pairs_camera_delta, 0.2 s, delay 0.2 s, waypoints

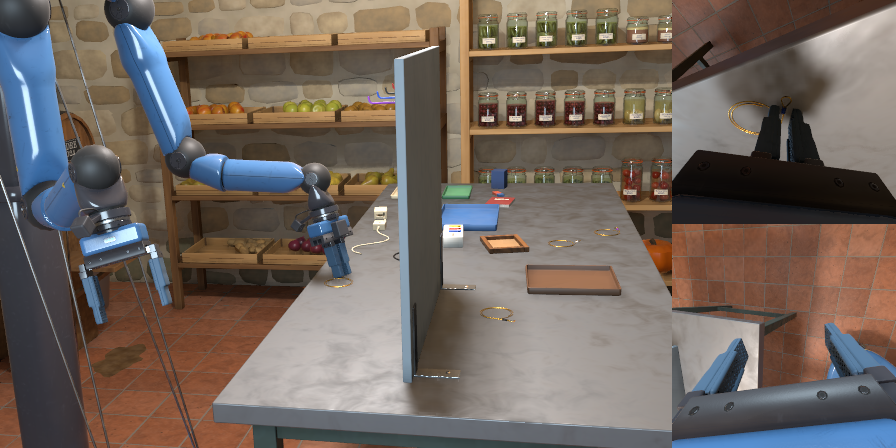R -315 128 1276, 27 96 -4, -96 28 2, 94. L 13 109 1914, 28 96 0, 70 -20 69, 14. Base. Camera 1394, -5 -97 -24

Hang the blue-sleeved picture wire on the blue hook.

R: position x=+1 y=+0 z=+0 rotation rx=+0.0 ry=+0.0 rz=+0.1 | L: position x=+0 y=+3 z=+1 rotation rx=+0.3 ry=-0.6 rz=+0.0 grip=-14 | base forward=+0 left=+0 turn_left=+0.0
